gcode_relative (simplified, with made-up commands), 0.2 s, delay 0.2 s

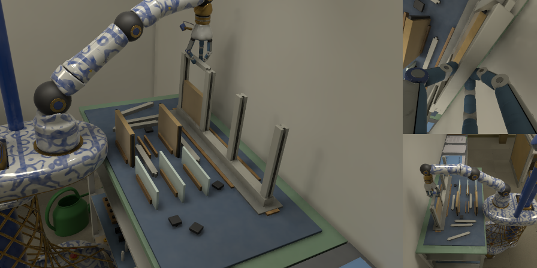R 642 112 315, 4 0 -100, 100 2 4, 11, tips 0 -28 146, 4 4 146, -5 3 146. Base. Camera -43 -1129 818, 43 74 -51, 89 -46 9

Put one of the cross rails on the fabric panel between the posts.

G91 G1 X0.4 Y0.2 Z-10.7 A0.5 B0.5 C0.0 S32.2
